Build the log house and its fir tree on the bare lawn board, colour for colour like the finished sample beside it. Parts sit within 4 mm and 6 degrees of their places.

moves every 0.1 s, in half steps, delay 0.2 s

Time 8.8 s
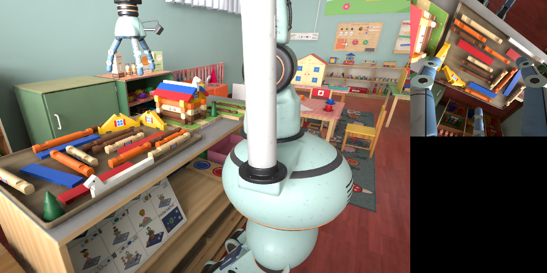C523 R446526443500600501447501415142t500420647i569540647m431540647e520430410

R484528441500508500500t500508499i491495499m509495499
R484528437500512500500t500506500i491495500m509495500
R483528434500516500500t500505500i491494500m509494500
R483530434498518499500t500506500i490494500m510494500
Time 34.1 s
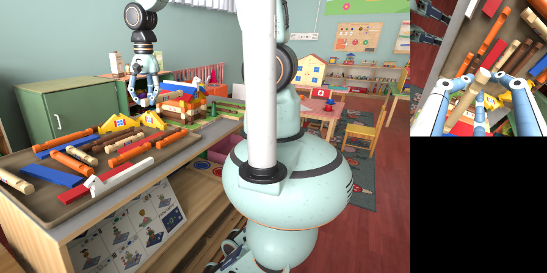C523 R454550446500600500414500551029t500483648i521515647m480515647e514432414

R475472580
R477472581
R477472581500498500500
R475472580
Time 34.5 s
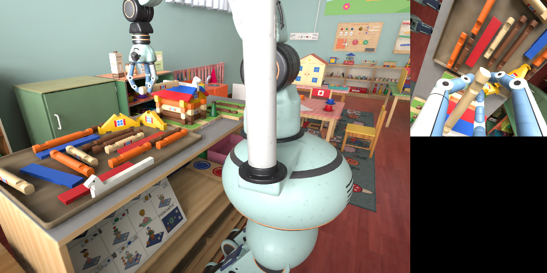C523 R448543466501600499414501551029t500483648i521515647m480515647e510436421

R475472580
R475472580
R475472580
R474472582
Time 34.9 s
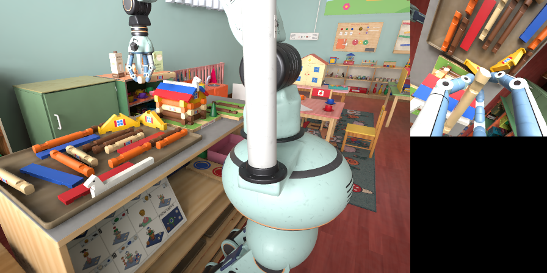C523 R443536484501600499414501551029t500483648i521515647m480515647e504441430

R474472582501500498500
R476472582
R474472582
R474480582
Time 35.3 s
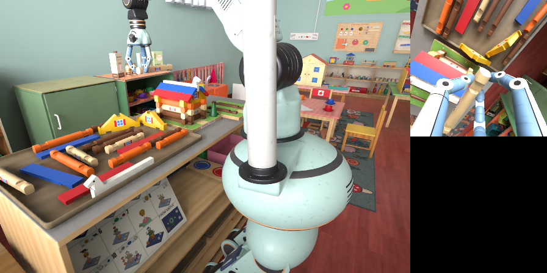C523 R438531500502600499414502551029t500483648i521515647m480515647e498451441

R475496580
R478528570502498501500
R482558554
R489576533
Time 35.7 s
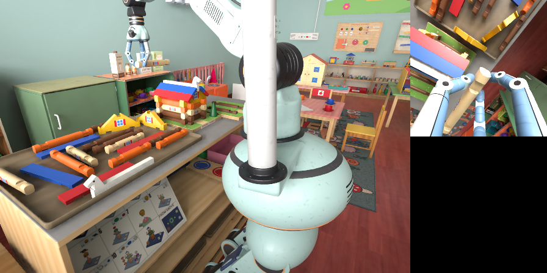C523 R433531517502600498414503550029t500483648i521515647m480515647e491467453

R494586520
R497586510
R498586504
R500590500
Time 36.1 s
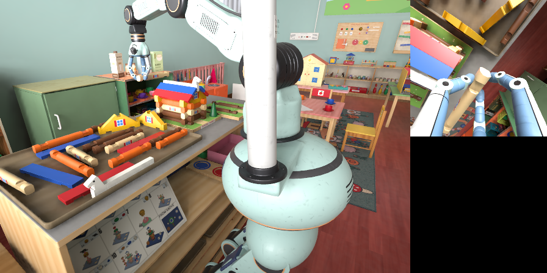C523 R432549522502600499414502550029t500483648i521515647m480515647e488477458

R500588500
R500588500
R500586500
R500588500
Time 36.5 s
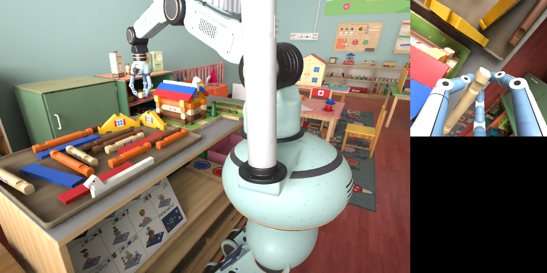C523 R431569522502600499413502550029t500483648i521515647m480515647e486482460

R500582500
R500568500
R500548500
R501532498
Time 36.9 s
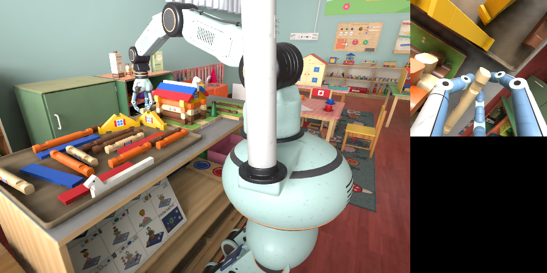C523 R431587522502600499413502550029t500483648i521515647m480515647e484491462

R500520500
R500510500
Rt500504499i498496500m500495500
Rt500507498i497493500m500492500
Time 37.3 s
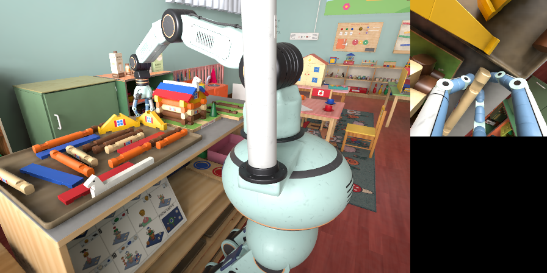C523 R431591522502600499413502550030t500482648i521515647m480515647e483494463

Rt500510496i496490499m501489499
Rt500510496i495493499m503494499
Rt500504498i499497499m501497499
R500504500499502497500t500499499i502501499m499501499
Rt500497500i504502499m497502500
Rt500495500i505503500m495503500
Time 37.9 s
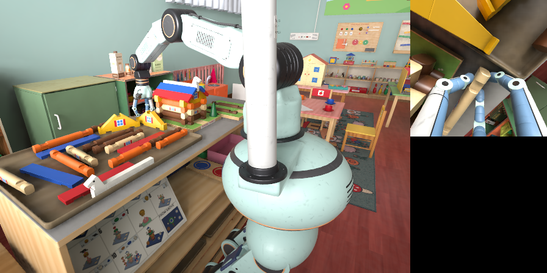C523 R431591522502600499414502550031t500481648i521515648m480515647e483494463

Rt500481498i514506499m485506499
Rt500484498i510504499m488504499
Rt500490499i505500500m494500500
Rt500499500i499498500m501497500
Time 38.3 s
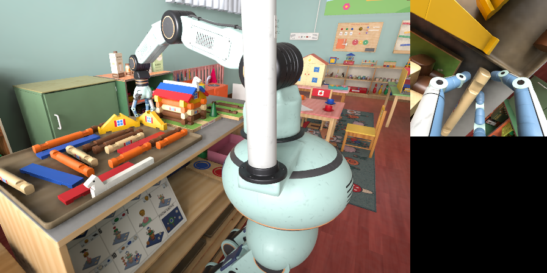C523 R431592522503600499414503551056t500466647i531520647m469520646e483495463

Ri498497500
Rt500501500
hold
hold
R497500501
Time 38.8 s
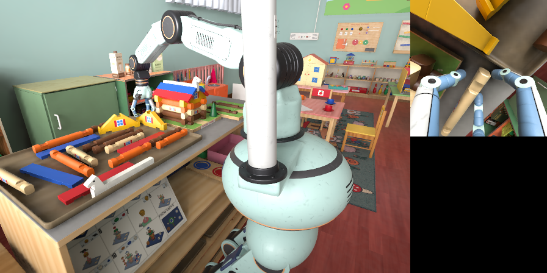C523 R431592522503600499414503551054t500465647i530517647m470517647e483494463

R496500503
R496498503
R496496503
R497486501
R498472499
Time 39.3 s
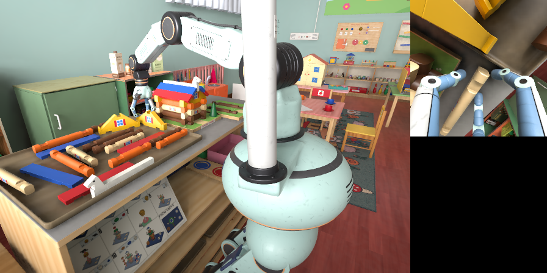C523 R431591523503600499414503551053t500465647i530517647m470517647e483496463

R500450500
R500432500
R497414496
R493408487499502502500
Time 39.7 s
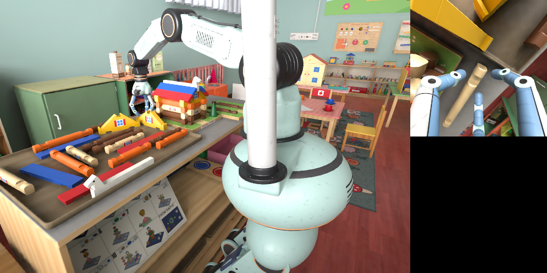C523 R430581523503600499414503551053t500465647i530517647m470517647e484490462

R482424458499512502500
R469448431500522500500
R459472416500528500500
R455484410502530501500
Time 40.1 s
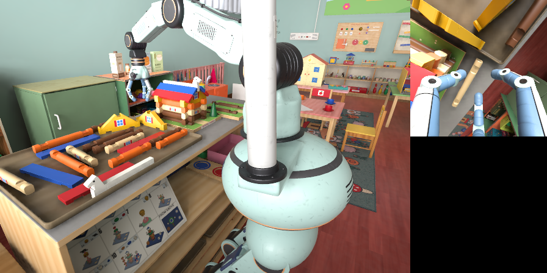C523 R427566516501600499417502556053t500465647i530517647m470517647e484478455

R455490410502528501500
R455492410500528500500
R458502414499526502500
R462516423499520502500
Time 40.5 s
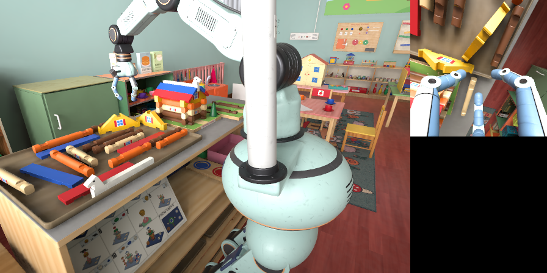C523 R418562497500600500431500573053t500465647i530517647m470517647e481470444

R476534451
R492548482500504500500
R499542497
R500524500
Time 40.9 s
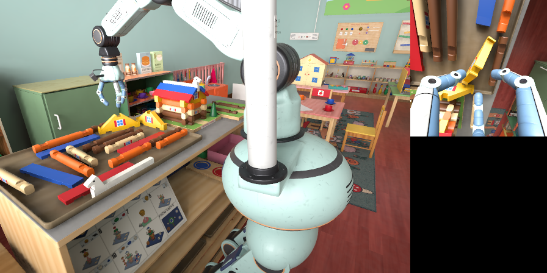C523 R411569483500600501441500581053t500465647i530517647m470517647e478470440

R500514500
R500508500
R500504500
hold
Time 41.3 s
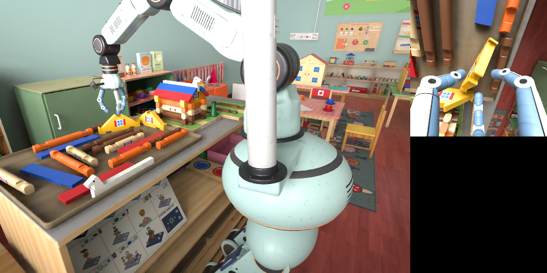C523 R411573483500600500441500581053t500465647i530517647m470517647e477472440

hold
hold
R504514502
R507526504
R504530505
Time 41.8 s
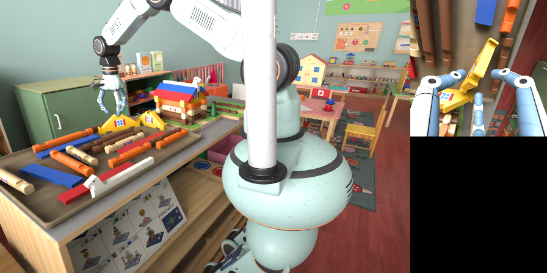C523 R411574483500600500441500581053t500465647i530517647m470517647e477472441

R501528503
R500526500
R500520500
R500510500
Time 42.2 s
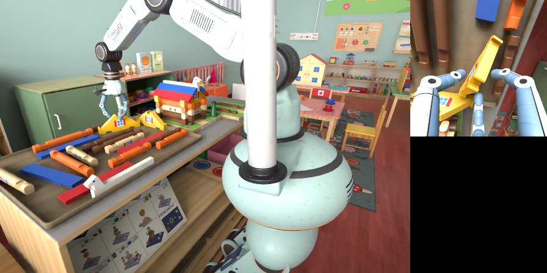C523 R412581484500600500441500581053t500465647i530517647m470517647e475475442

hold
hold
hold
Rt500517500i490494500m511494500
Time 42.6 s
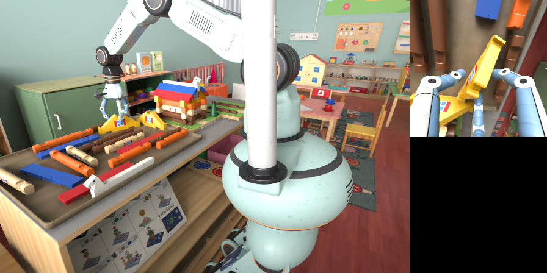C523 R412582484500600500441500581053t500465647i530517647m470517647e475476442

hold
Ri491495500m509495500
Rt500507499
Rt500510497i494496499m505496499
Rt500513496i493494498m506494498
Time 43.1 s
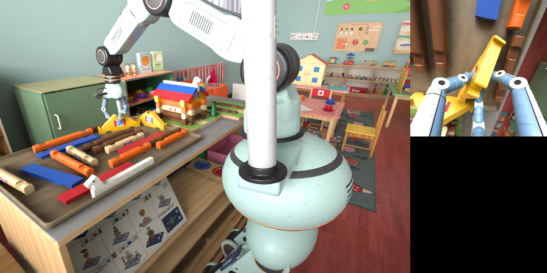C523 R412582484500600500441500581032t500479648i522513647m478513647e475476442

Rt500515494i492492497m507492497
Rt500517493i493490496m507490496
Rt500518492i493488496m507488496
Rt500519490i494486495m507486495
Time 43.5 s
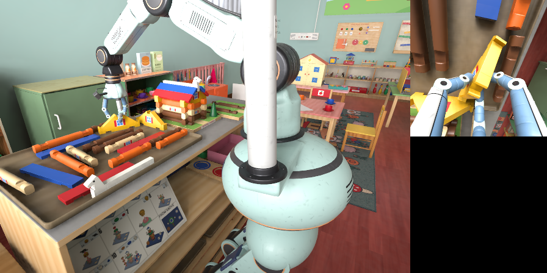C523 R412582484500600500441500581028t500481648i519514647m480514647e475476442

hold
hold
R500488500
R503476495
R514472478
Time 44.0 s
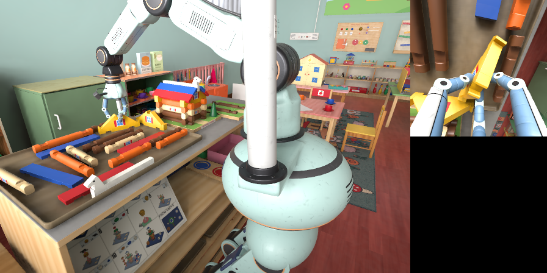C523 R412581484500600500441500581028t500481647i519513647m480513647e475475442

R526480464
R523502469
R514522483499500502500
R506528494
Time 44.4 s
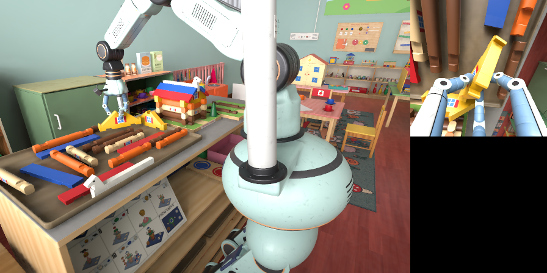C523 R416579477499600500441499581028t500481647i519513647m480513647e478468439

R501520498
hold
R500502500
Rt500503498i502497499m499497499
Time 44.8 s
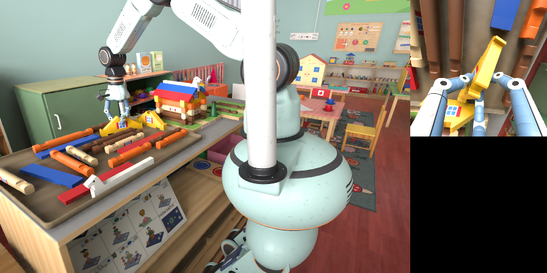C523 R416582477499600500441499581028t500481647i519513647m481513647e478469439

Rt500504498i502495499m499495499
Ri501497499m500496499
Rt500503499i500498500m500498500
Rt500501500i500501500m500501500
Rt500498500i502502500m497502500
Rt500496500i504502500m495502500
Rt500489499i509503500m491503500
Rt500491499i507501500m493502500
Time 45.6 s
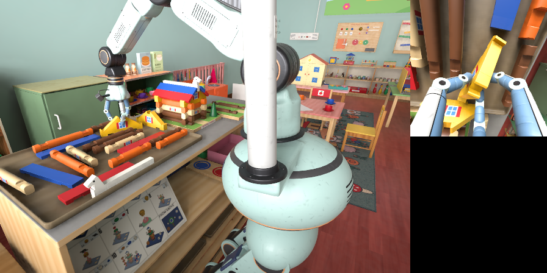C523 R416582477499600500441499581034t500477648i521515647m478515647e478469439

Rt500495499i502499500m498499500
Rm501498500
R498498504t500501500
R497496505
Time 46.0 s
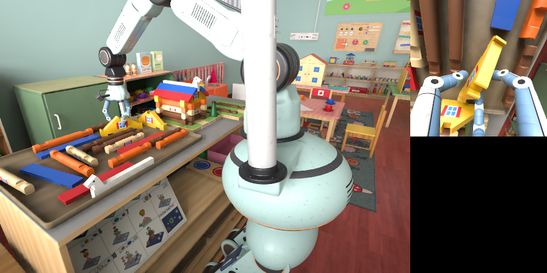C523 R417582477499600500441499581046t500469646i526516647m473516647e478469439

R498484504
R497468501
R495444502500496500500
R487430507500490500500
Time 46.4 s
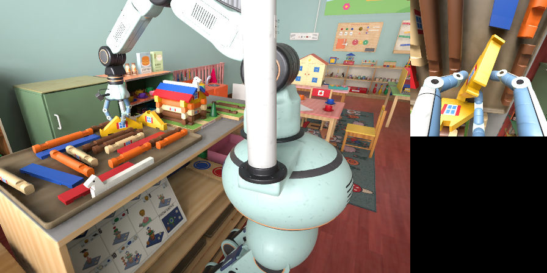C523 R416580478499600500441499581044t500470647i526515647m474515647e478468439

R465448522500480500500
R444482536501468498500
R433518544501464498500
R434542542500464500500
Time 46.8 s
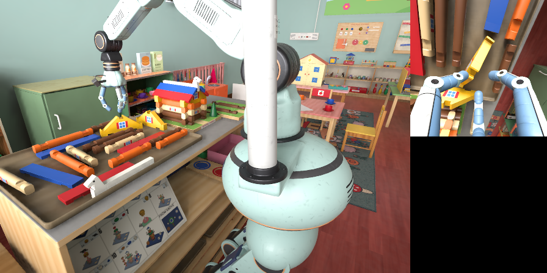C523 R411568481499600500432499573043t500470647i525515647m474515647e477471439

R448554533500470500500
R462554525500478500500
R479540514501490503500
R493528505
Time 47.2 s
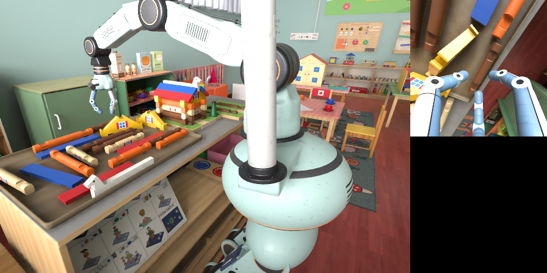C523 R398578489501600500415501553043t500470647i525515647m474515647e468493445

R500514500
R500510500500500500500
hold
R500502500
